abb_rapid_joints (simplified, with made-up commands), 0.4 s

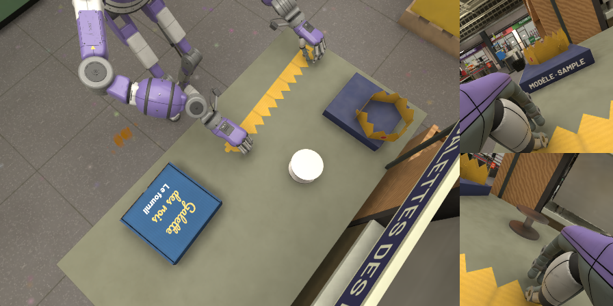R joints 97 47 -87 81 25 -30 71, 696 -216 19, 35 14 -93, 94 2 35, 11, tips 15 34 124, 21 60 125, 4 61 126, -13 61 122. L joints 62 34 -34 91 13 -51 47, 669 212 19, 37 -10 -92, -92 -12 -36, 11, tips 16 -35 124, 21 -60 126, 4 -60 125, -12 -61 121. Torso joints 390. Base. Camera 905 -533 1018, -21 24 -95, 76 65 0
T_ROB_R: MoveAbsJ [97.0,46.5,-86.9,80.9,25.3,-29.8,71.2], v10, fine, tool0;
T_ROB_R: g_MoveTo 11.5;
T_ROB_R: Set_thumb [14.8,33.9,124.3];
T_ROB_R: Set_index [21.4,60.2,125.4];
T_ROB_R: Set_middle [4.1,60.6,125.6];
T_ROB_R: Set_ring [-12.7,60.7,121.9];
T_ROB_L: MoveAbsJ [62.3,34.2,-34.2,91.4,13.1,-51.2,46.5], v10, fine, tool0;
T_ROB_L: g_MoveTo 10.6;
T_ROB_L: Set_thumb [15.8,-34.7,124.2];
T_ROB_L: Set_index [21.0,-60.2,125.6];
T_ROB_L: Set_middle [4.1,-60.5,125.2];
T_ROB_L: Set_ring [-12.4,-60.7,121.3];
Set_torso [389.9];
Set_base [0.0,0.0,0.0];

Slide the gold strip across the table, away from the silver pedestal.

T_ROB_R: MoveAbsJ [90.6,55.8,-83.4,99.5,14.2,-39.3,81.2], v200, fine, tool0;
T_ROB_R: g_MoveTo 18.4;
T_ROB_R: Set_thumb [13.8,26.9,125.3];
T_ROB_R: Set_index [21.5,60.4,125.5];
T_ROB_R: Set_middle [4.2,60.8,125.7];
T_ROB_L: MoveAbsJ [54.6,40.3,-32.7,104.1,13.0,-53.8,49.9], v150, fine, tool0;
T_ROB_L: g_MoveTo 16.5;
T_ROB_L: Set_thumb [13.8,-28.7,125.2];
T_ROB_L: Set_index [20.9,-60.2,126.0];
T_ROB_L: Set_middle [4.2,-60.6,125.3];
T_ROB_L: Set_ring [-12.4,-60.7,121.4];
Set_base [-0.1,0.1,0.0];
